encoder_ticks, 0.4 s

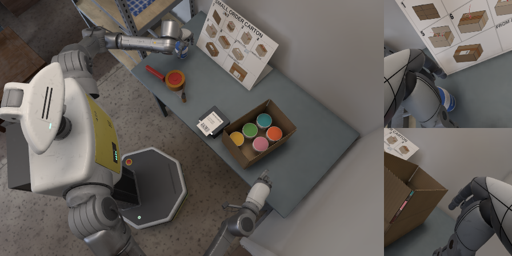R joints 19 56 -51 96 -16 2 69, 626 -233 200, 40 34 -85, 65 55 52, 52, tips 11 4 134, 16 98 136, 7 47 80, -11 43 71. L joints -2 52 -13 113 25 -82 69, 488 506 165, -13 -13 -98, -72 -67 18, 65, tips 10 5 134, 17 -107 136, 7 -47 80, -11 -43 71. Torso joints 902. Base. Camera 389 -329 1374, 1 32 -95, 96 -25 -7
2268,2690,1466,3135,1862,2070,2837,52,11,4,134,16,98,136,7,47,80,-11,43,71,2024,2636,1900,3329,2331,1115,2835,65,10,5,134,17,-107,136,7,-47,80,-11,-43,71,902,0,0,2048

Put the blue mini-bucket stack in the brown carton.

2269,2691,1465,3135,1863,2069,2838,52,11,4,134,16,98,136,7,47,79,-11,44,71,1991,2655,1953,3230,2348,1187,2837,65,10,4,134,17,-107,136,7,-47,80,-11,-43,70,901,0,0,2048
